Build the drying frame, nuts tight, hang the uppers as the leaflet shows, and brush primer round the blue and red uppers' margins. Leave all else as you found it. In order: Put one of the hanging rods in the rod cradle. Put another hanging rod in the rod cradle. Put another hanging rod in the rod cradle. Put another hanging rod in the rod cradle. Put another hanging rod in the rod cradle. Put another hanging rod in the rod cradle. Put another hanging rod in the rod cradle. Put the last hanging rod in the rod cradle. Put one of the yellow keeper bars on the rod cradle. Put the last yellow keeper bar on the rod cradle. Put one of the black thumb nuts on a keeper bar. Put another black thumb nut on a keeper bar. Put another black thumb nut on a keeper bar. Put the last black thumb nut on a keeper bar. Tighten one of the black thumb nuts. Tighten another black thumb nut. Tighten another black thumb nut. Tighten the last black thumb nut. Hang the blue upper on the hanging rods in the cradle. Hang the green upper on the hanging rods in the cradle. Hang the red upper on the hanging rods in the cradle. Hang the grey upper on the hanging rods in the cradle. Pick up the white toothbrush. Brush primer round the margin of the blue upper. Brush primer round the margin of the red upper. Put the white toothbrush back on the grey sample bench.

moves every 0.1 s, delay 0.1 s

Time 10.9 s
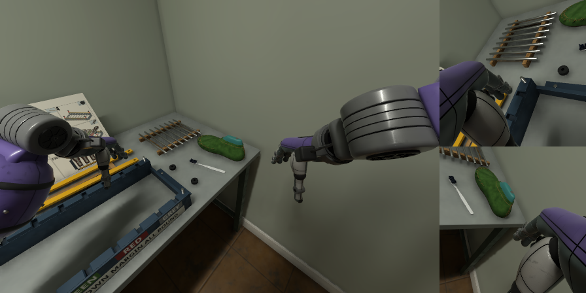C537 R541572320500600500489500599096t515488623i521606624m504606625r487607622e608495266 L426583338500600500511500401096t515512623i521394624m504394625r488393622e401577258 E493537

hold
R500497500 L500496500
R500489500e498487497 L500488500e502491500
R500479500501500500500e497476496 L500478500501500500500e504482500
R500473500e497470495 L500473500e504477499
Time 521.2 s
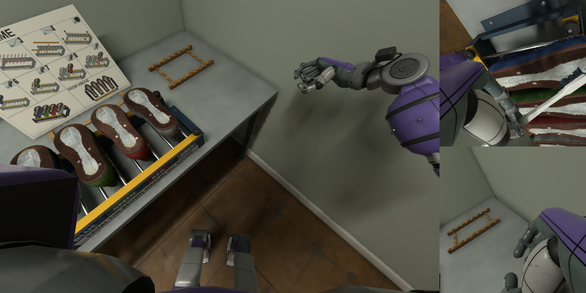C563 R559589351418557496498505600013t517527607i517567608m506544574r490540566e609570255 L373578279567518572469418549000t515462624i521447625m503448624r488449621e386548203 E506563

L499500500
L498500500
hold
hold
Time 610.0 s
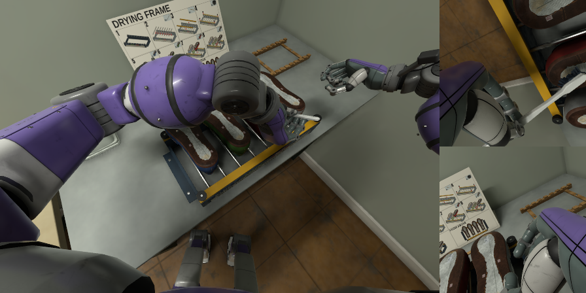C563 R578588349418557496498505600013t517527607i517567608m506544574r490540566e612567253 L546582314581527552494415552000t516462624i520447625m505448625r487449620e438566305 E506563

L507516486
L507510487
L508505490500501500500
L508502492500502500500m500509495r502507497
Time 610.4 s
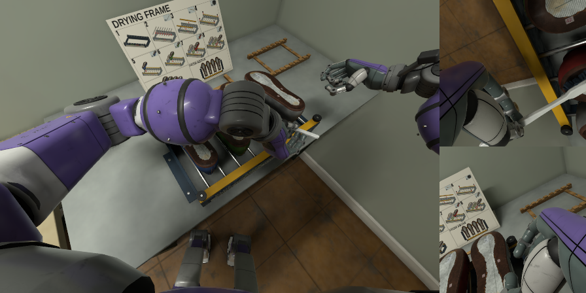C563 R578588349418557496498505600013t517527607i517567608m506544574r490540566e612567253 L549589308581527553494415552000t515462624i521448625m505447625r487447621e441571303 E506563

L509500494499502500500
L510499497499502500500
L511497498
L508484497
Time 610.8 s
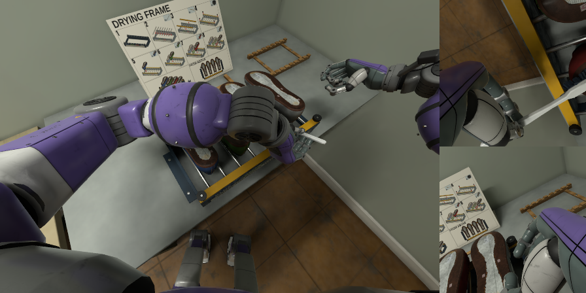C563 R578588349418557496498505600013t517527607i517567608m506544574r490540566e612567253 L553590306582527550496415552000t515462624i521448625m504447625r487446622e445571303 E506563

L504471498
L502474499
L500485502
L497493516500498500500e497497501
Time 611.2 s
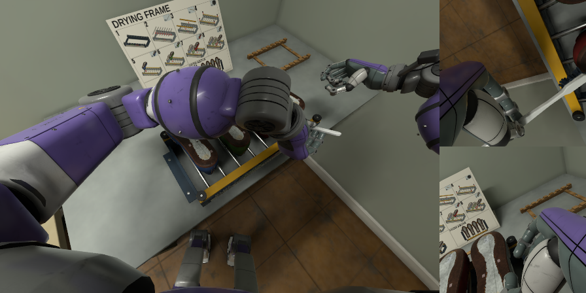C563 R578588349418557496498505600013t517527607i517567608m506544574r490540566e612567253 L555581305582527550496415552000t516462624i520447625m504448625r488449620e449567306 E506563

L495495532500496500500
L493500540500496500500
L493504540500496500500
L494508533500496499500
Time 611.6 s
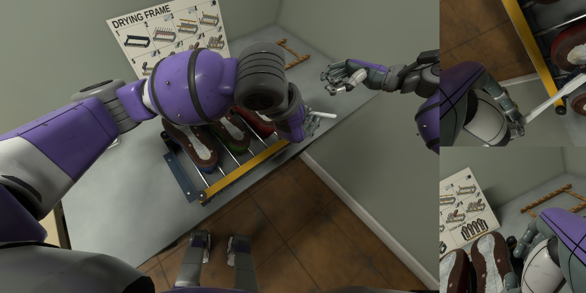C563 R578589349418557496498505600013t517527607i517567608m506544574r490540566e612567253 L553579316580527553494415552000t516462624i520447625m504448625r488449620e446565307 E506563

L496511526500496500500t503465482r500503499
L500517510
L505520495
L507520487
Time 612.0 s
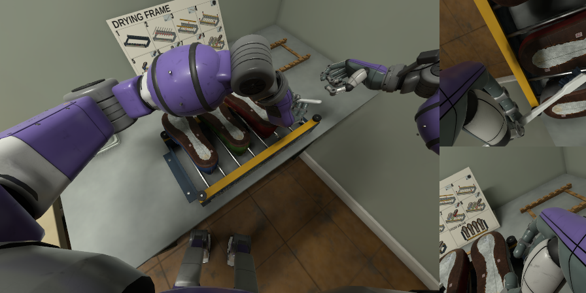C563 R578589349418557496498505600013t517527607i517567608m506544574r490540566e612567253 L551584327577528557492415552000t516462624i520447625m504448625r487449621e444565307 E506563

L508515485
L507509483500501500500
L507504480500503500500t504465481r501506497
L507500479500504500500
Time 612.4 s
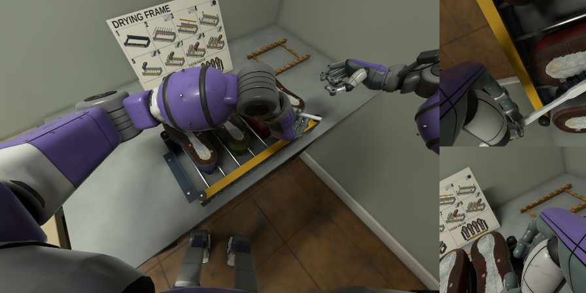C563 R578589349418557496498505600013t517527607i517567608m506544574r490540566e612567253 L555591321578527557492415552000t515463624i520448625m504447625r487447622e446570304 E506563

L505498480500504500500
L502498481500504499500
L500499484499503499500
L498499485499502500500
